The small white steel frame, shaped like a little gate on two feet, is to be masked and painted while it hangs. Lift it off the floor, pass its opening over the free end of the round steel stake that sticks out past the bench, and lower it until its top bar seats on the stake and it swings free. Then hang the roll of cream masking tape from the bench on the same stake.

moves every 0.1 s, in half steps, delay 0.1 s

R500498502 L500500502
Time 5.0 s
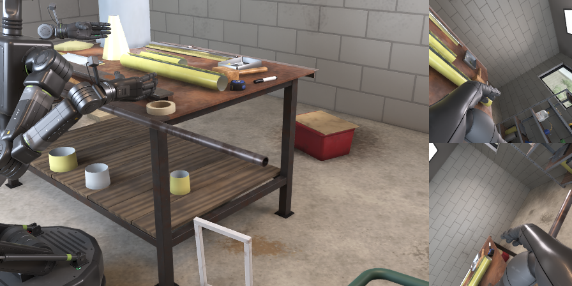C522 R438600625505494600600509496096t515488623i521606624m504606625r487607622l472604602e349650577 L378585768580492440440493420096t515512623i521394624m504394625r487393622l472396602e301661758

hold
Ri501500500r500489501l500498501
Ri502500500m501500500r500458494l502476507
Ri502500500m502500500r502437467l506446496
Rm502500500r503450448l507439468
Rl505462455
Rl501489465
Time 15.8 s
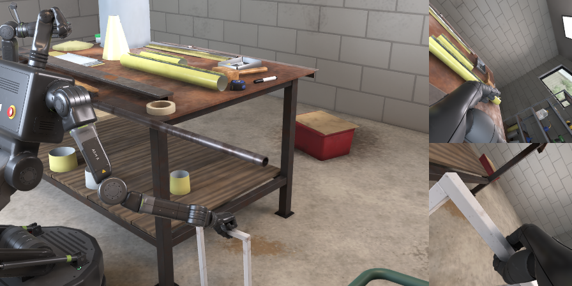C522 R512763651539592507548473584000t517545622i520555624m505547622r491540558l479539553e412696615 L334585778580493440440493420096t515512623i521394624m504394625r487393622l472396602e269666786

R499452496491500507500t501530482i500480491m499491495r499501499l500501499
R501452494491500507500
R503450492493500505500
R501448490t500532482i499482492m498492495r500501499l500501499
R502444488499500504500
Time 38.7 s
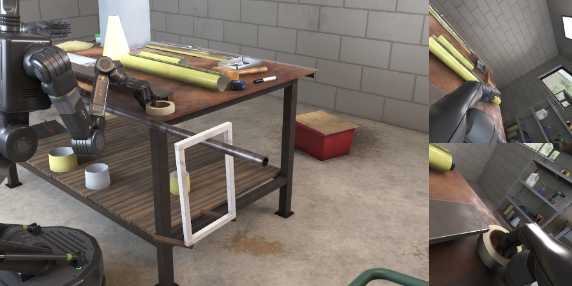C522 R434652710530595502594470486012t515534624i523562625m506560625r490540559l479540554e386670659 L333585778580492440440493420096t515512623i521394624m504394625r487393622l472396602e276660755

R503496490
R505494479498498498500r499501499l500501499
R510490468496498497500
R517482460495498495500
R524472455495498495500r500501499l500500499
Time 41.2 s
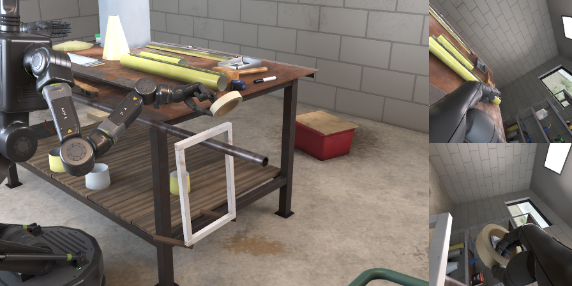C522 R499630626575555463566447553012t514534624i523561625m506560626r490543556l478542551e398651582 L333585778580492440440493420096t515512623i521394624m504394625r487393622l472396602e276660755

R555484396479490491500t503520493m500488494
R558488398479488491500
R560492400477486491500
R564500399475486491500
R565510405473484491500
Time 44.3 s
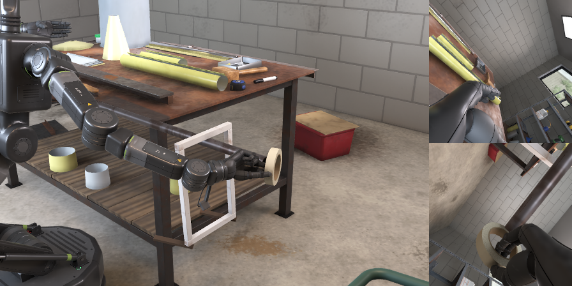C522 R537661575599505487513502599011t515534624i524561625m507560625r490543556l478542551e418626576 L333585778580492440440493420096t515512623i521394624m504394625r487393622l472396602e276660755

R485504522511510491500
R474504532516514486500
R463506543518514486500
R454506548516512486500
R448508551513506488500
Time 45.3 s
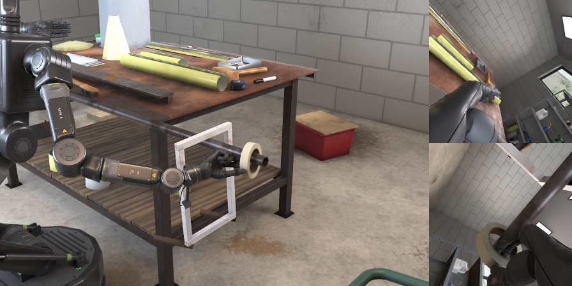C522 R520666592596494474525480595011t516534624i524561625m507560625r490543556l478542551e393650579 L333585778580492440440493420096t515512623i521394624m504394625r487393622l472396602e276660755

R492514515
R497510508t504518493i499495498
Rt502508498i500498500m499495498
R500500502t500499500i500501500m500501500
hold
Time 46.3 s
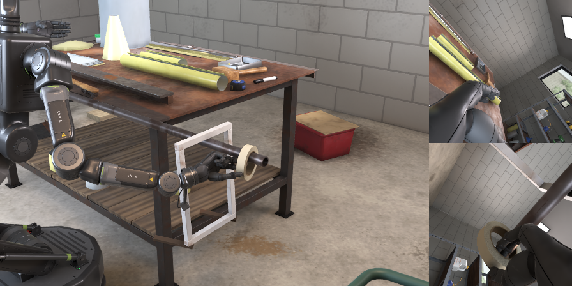C522 R518669595596493472526478594021t516529624i524565625m507564625r490543556l478542551e391654583 L333585778580492440440493420096t515512623i521394624m504394625r487393622l472396602e276660755

Rm499502500r500498506l501498506
Ri500501500r500499503l501499503
Rl500500503
Rr500500502l500500502
hold
Rr500500502
Rr500500502l501500501
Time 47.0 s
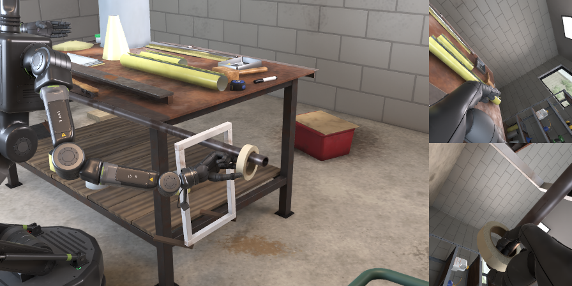C522 R518669595596493472526478594027t515526624i524568625m506568625r490541563l478539558e391654583 L333585778580492440440493420096t515512623i521394624m504394625r487393622l472396602e276660755

Rr500500502l501500501
hold
Rr500499501
Rr500499501
R500500500
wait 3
R493496505
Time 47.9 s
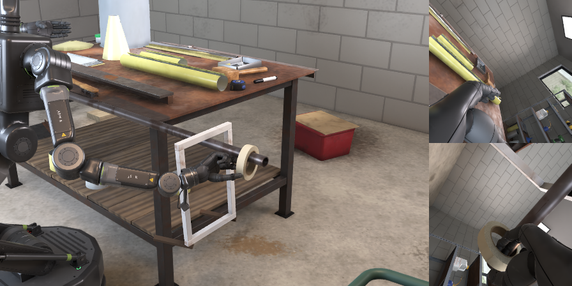C522 R518669595596493472526478594027t515526624i524568625m506568625r490540566l479539559e391654583 L333585778580492440440493420096t515512623i521394624m504394625r487393622l472396602e276660755

R483496508500496500500
R464496505500490500500
R449494496500484500500
R434486476500480500500
R428474455500478500500t500497500i500503500m500503500
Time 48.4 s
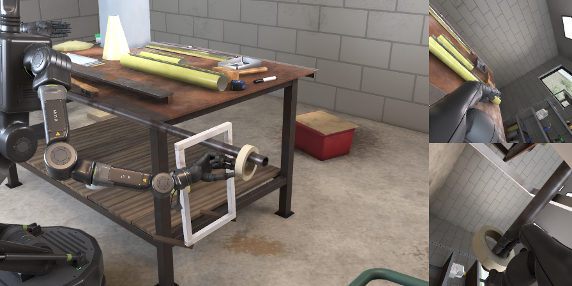C522 R511669595598493479519478596027t515526624i524568625m506568625r490540566l479539559e386653579 L333585778580492440440493420096t515512623i521394624m504394625r487393622l472396602e276660755

R427464437500478500500t500491500i500509500m500509500
R431458432500480500500t500486500i500514500m500514500
R447462446500486498500t500486500i500513500m500513500
R463470462500490498500e480460472
R482484482t500496500
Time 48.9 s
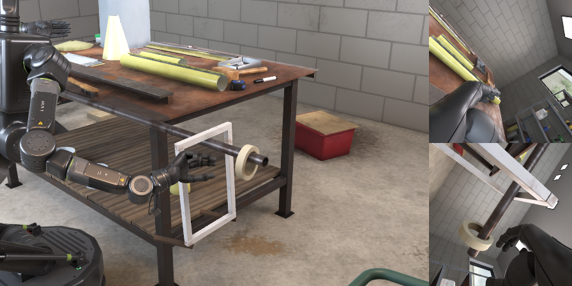C522 R494660581600493495503478598058t515510624i524583625m506583625r490540566l479539559e375637565 L333585777580492440440493420096t515512623i521394624m504394625r487393622l472396602e276660755

hold
hold
hold
hold
hold
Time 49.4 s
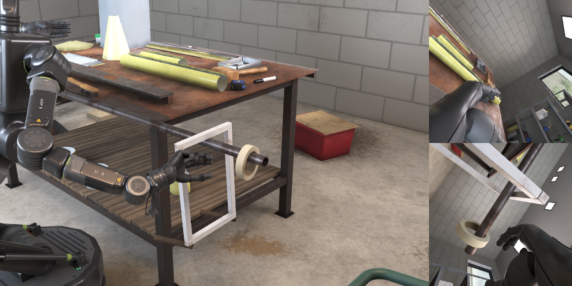C522 R494659580600493496502478598060t515509624i524584625m506584625r490540566l479539559e375636564 L333585777580492440440493420096t515512623i521394624m504394625r487393622l472396602e276660755

hold
hold
hold
hold
hold
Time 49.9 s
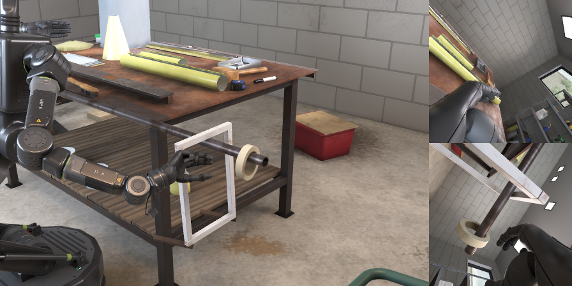C522 R494660580600493496502478598060t515509624i524584625m506584625r490540566l479539559e375636564 L333585777580492440440493420096t515512623i521394624m504394625r487393622l472396602e276660755

done
